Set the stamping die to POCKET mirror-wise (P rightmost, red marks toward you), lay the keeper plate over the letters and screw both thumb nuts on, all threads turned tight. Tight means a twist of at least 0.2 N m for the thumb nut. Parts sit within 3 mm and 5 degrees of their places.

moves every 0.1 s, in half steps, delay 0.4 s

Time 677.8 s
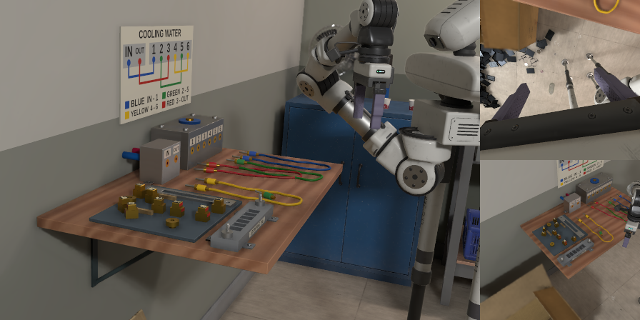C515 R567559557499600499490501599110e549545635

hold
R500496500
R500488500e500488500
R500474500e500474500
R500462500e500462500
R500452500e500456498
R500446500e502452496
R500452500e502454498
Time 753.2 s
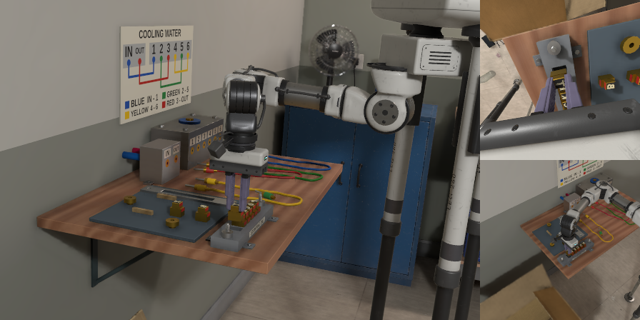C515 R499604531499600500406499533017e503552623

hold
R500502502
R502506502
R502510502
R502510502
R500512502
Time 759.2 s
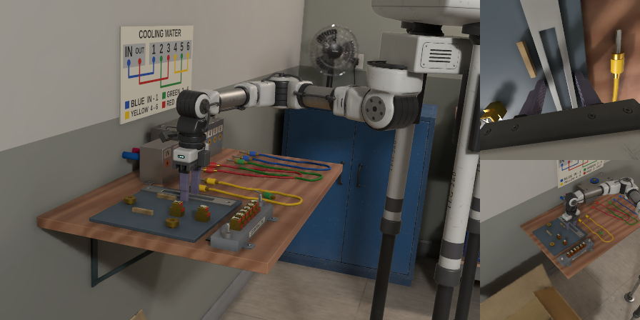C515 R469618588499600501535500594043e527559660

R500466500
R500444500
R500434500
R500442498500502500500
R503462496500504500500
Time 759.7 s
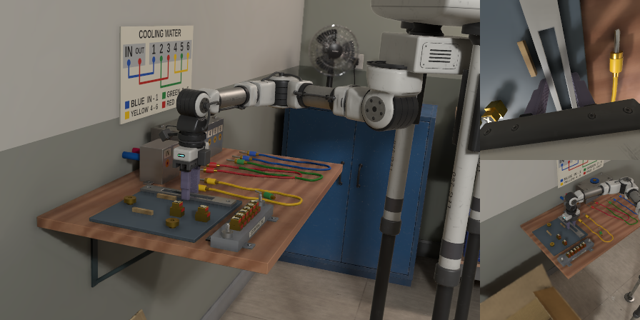C515 R469617588499600501535500594039e527558660

R508482487500512500500
R516494478500522500500
R526498466500534500500
R536498456500544500500e488500488
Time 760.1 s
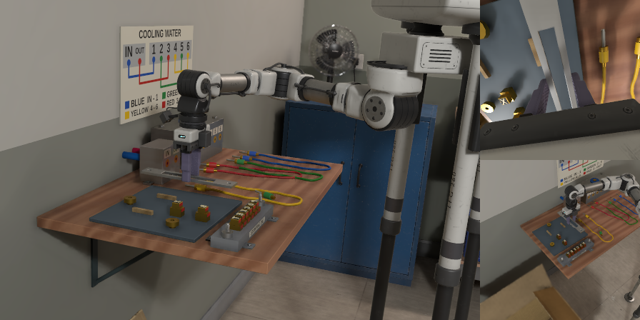C515 R469605588499600501536500593039e527552660

R542498444500554500500e483500483
R547498439500560500500e479498478
R550498436500564500500
R550498436500564500500
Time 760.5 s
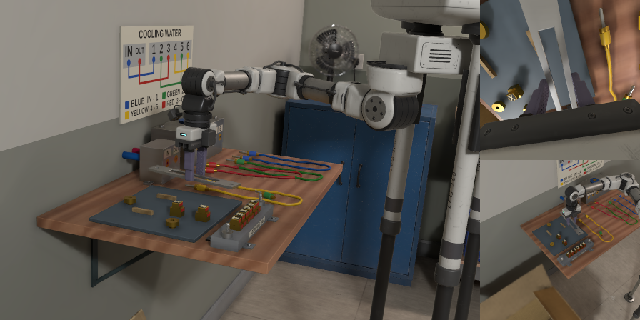C515 R473604583499600501552500585039e526551659

R550498436498566500500
R550500436498566500500
R550500436500566500500
R548498435500564500500e467494456
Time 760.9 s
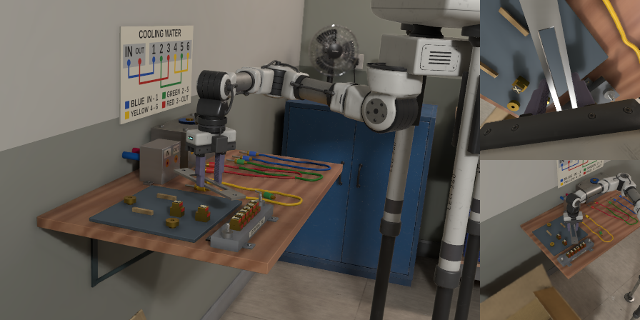C515 R483604570499600501583500556039e522550654

R545498439500562500500
R542498444498556500500
R536502456500546500500
R528502466500536500500
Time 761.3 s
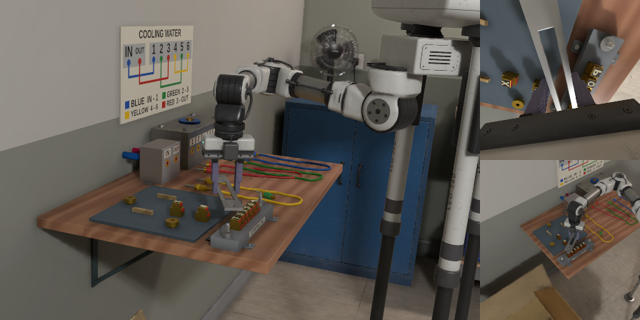C515 R493604557499600501599501512039e517548647

R516504478500524498500
R508504487500514498500
R503504494
R502502498
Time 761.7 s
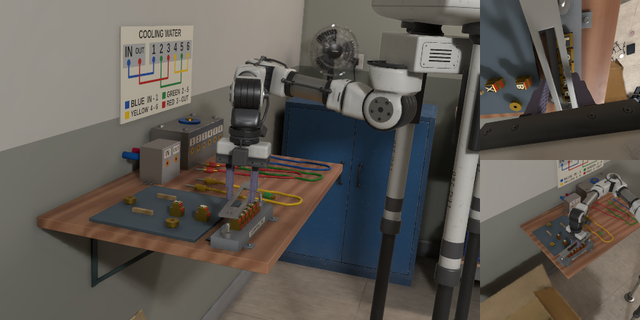C515 R502604547499600500597501476039e511546639

hold
hold
hold
R500502500
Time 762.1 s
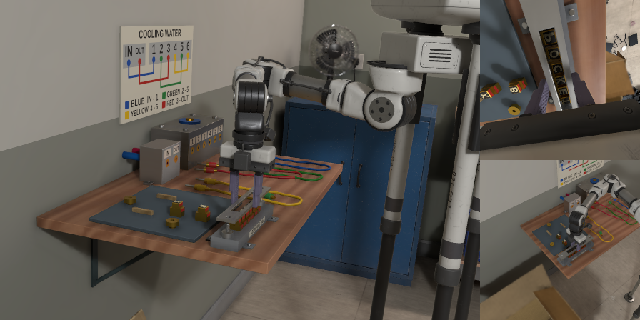C515 R503606544500600501594500467039e509546636

R498506500498500502500
R498510500
R500510502
R500510502
R500510500
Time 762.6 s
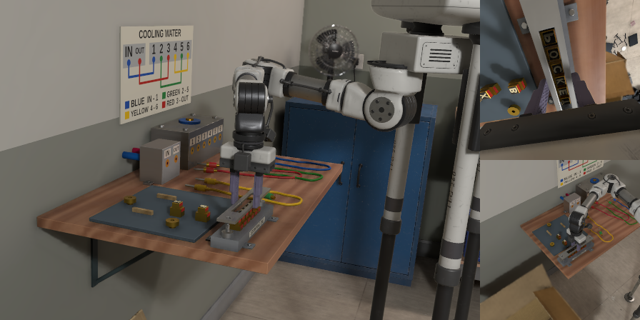C515 R503606544500600500594500467039e509546636

R500510500
R500510500
R500510500
R500510500
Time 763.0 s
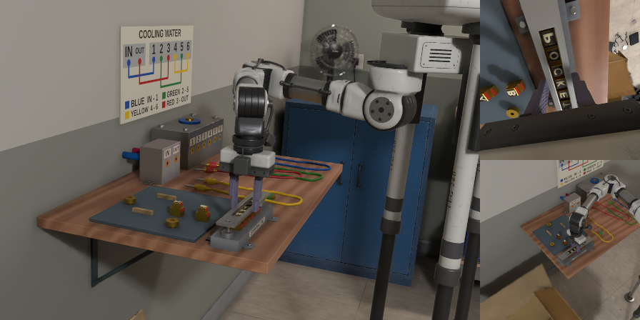C515 R503609544499600499594501467039e509548637

R500510500
hold
R500502500
hold
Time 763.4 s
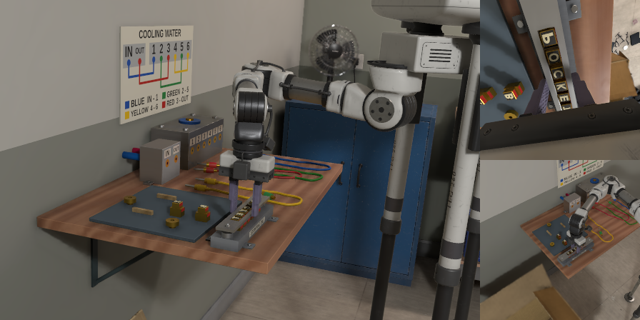C515 R503611544499600499594501467039e509549636

hold
R500498500500500500500
hold
hold
hold
R500500500500500500512
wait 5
R500496500
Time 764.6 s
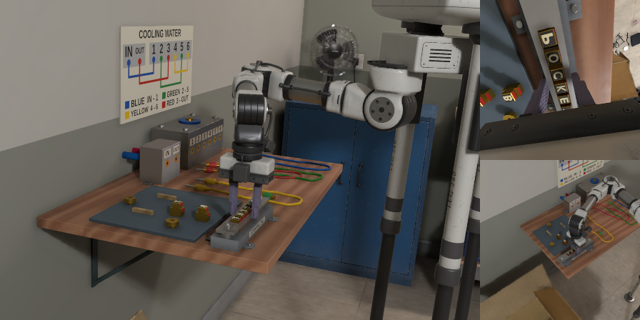C515 R503612544499600500594501467039e509549636

R500488500
R498478500498498502491
R494466499498494502500
R484462497500480500500
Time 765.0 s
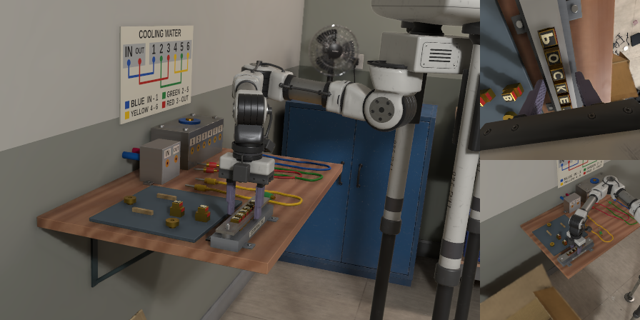C515 R503612544499600500594501467051e509549636

R465470494502458500500
R445482490500436500500
R427492485500416500500
R418498484500404500500
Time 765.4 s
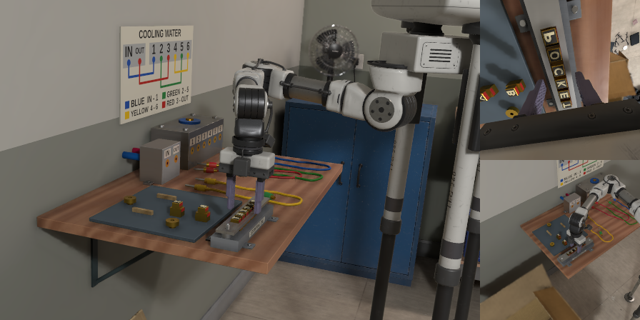C515 R503608544499600499595501469051e509547637

R414500483500398500500
R415500485500398500500
R417500486500400502500
R423504487500408502500
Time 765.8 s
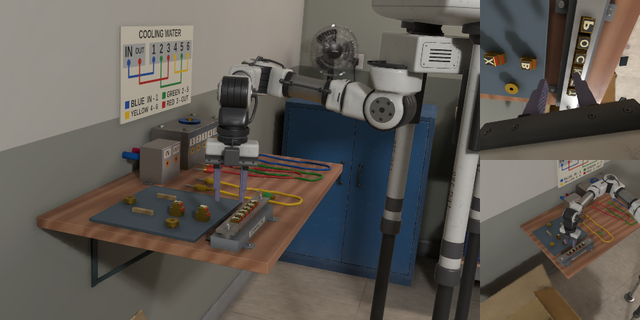C515 R493603542499600499600501509042e508547633

R435510489500424502500
R453516492500444502500
R474522496500468502500
R490522496500486500500
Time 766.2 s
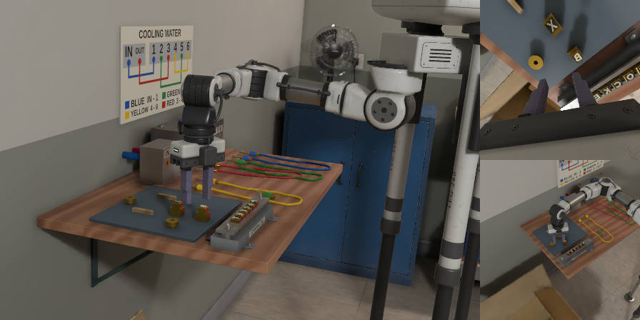C515 R477603539500600500575500566042e505549626

R498518500
R500512500
hold
hold
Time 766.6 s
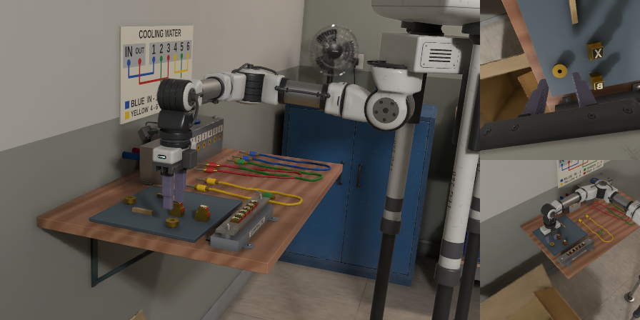C515 R465606537500600500535500594042e503551621

hold
R500510500
R500522502
R500528502500502502500
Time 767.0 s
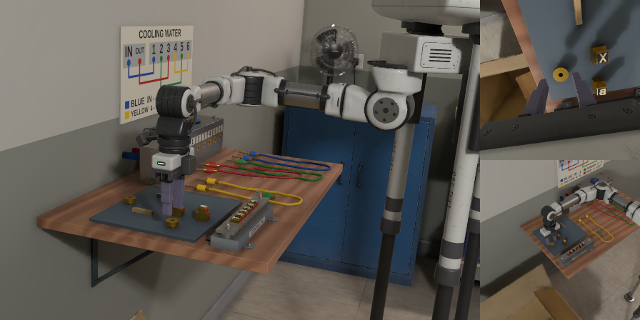C515 R465609537500600500533500594042e503552621

R500524502
R502520502
R500516500
R500512500
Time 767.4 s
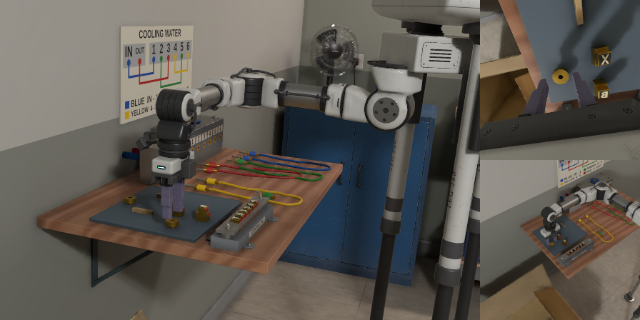C515 R465612537500600500533500594042e503553621

R500510500500502500483
hold
hold
hold
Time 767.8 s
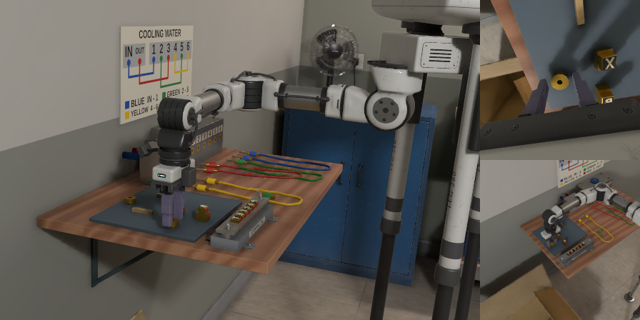C515 R465616537499600500534501594042e503555622

hold
hold
R500498500
R500484500500500500495
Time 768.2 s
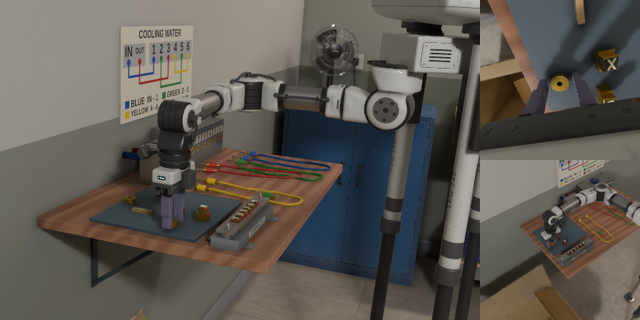C515 R465617537499600500535501594035e503556622

R500466500
R500446500
R500438498500498500500
R507448495500488498500
R516466489500474500500
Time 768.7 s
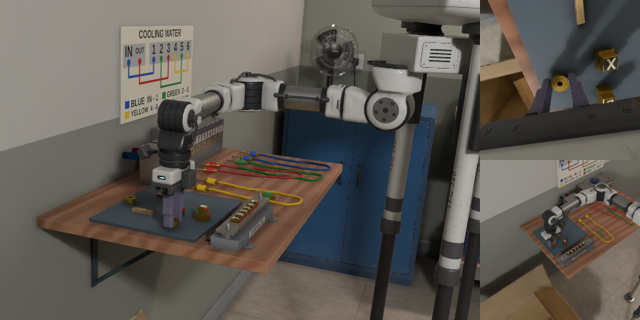C515 R465616537499600500535500594029e503555622

R534484480502448500500
R550494470502424500500e496508489
R561498462500406498500e495512485
R568500459500398498500
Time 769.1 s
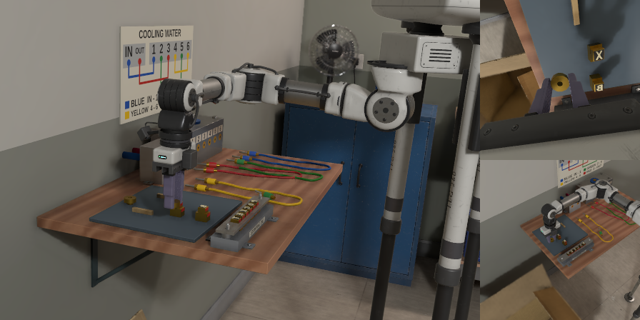C515 R466605537499600500532501595029e503550621

R570500459500394500500
R568500459500394500500
R563502462500400498500
R559504466500410498500
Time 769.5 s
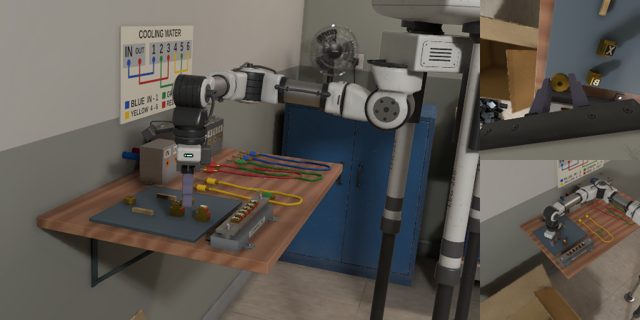C515 R475603531499600500484500599029e502550619

R543506475498434500500
R527506484498458500500
R511506494500480500500
R505504497
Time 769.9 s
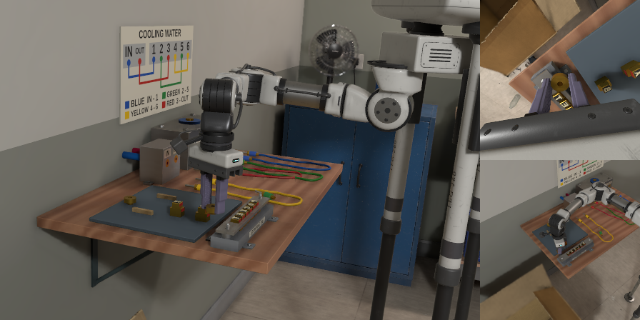C515 R489603523499600500422499562029e501550614

hold
R500500500
hold
hold
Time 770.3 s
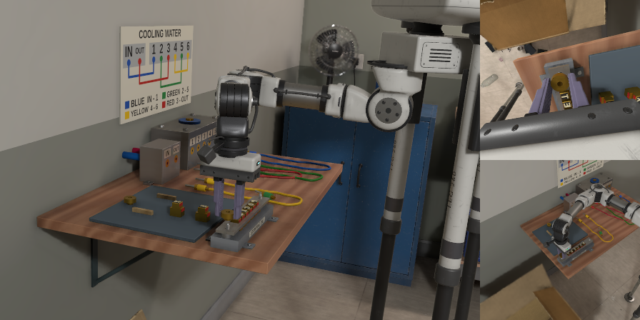C515 R495604520499600500405499532029e500551612

R500502500
R500504500
R500508500500502500500
R500508500
R500508500
R500508502
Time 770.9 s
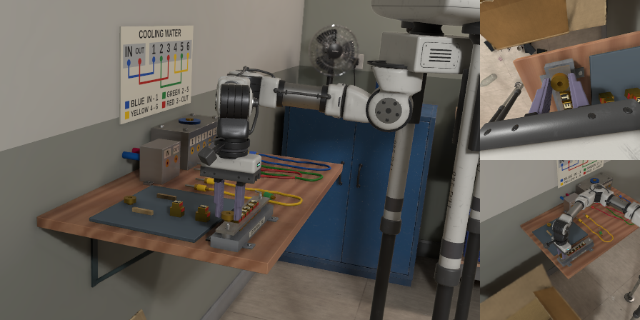C515 R495605520499600500405499532029e500552611

R500508502
R500508500
R500508498
R500508500
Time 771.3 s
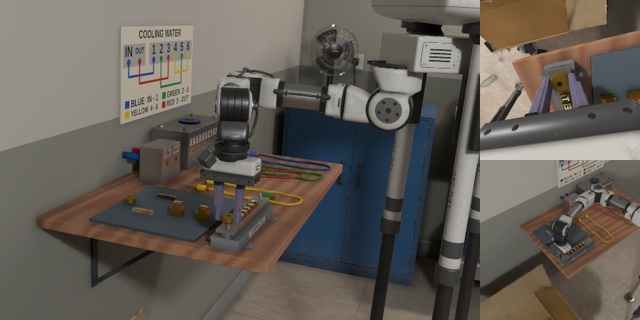C515 R495606520499600500406499533029e500552611

R500506500
hold
hold
R500504500500544500500
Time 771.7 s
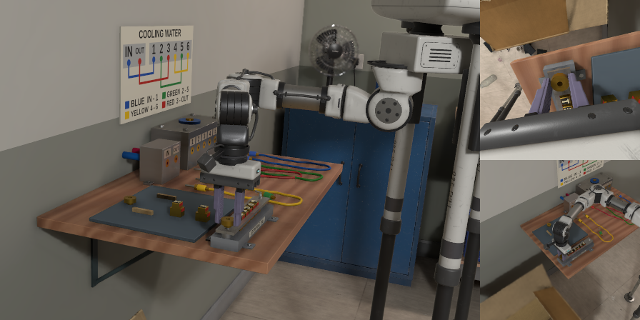C515 R495608520499600500406499533029e500553612

R500504500500588500500
R500504500500610500500e500504500
R500504500500610500500
R500504500500610500500
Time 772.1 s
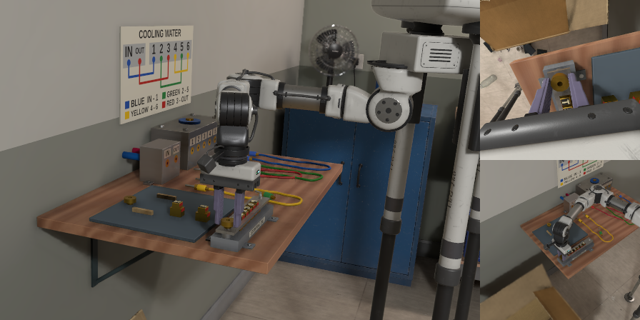C515 R495608520499600500406499535029e500553612

R500504500500612500500
R500504500500612500500
R500504500500612500500e500502500
R500504500500612500500
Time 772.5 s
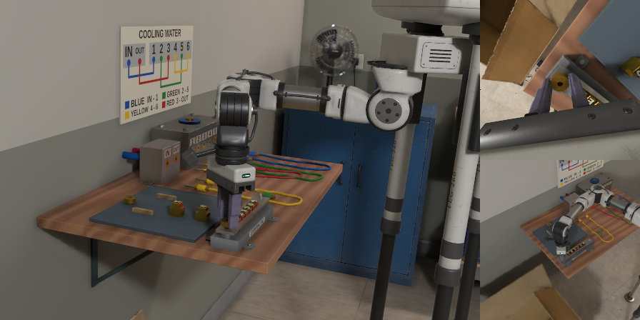C515 R495608520499600500455500589029e500553612

R500504500500612500500
R500504500500612500500
R500504500500612500500
R500504500500612500500e500502500
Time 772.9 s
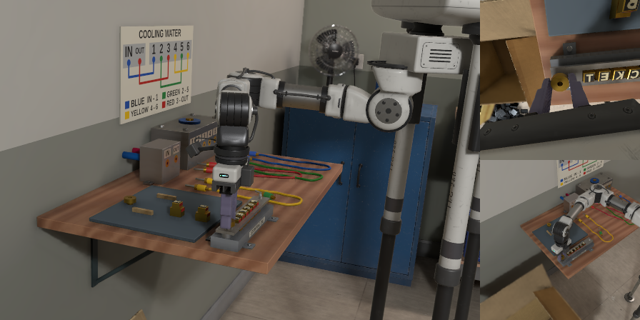C515 R495608520499600500530500595029e500552612

R500504500500612500500
R500504500500612500500
R500504500500612500500
R500504500500612500500e500504502
